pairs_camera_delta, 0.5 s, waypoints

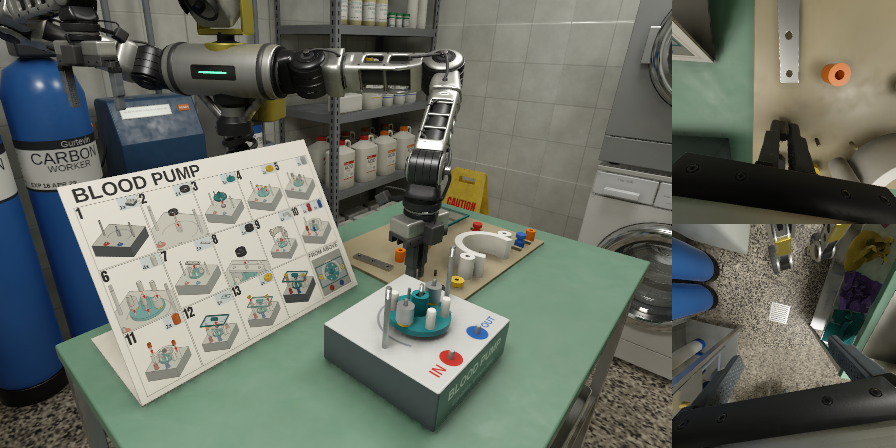R -507 -256 890, -1 92 40, 96 13 -26, 110. L 154 93 821, -2 92 40, 80 -22 55, 11. Base. Camera 440, 1 -92 -40

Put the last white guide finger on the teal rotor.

R: position x=+0 y=+0 z=+0 | L: position x=-1 y=-15 z=-11 grip=-11
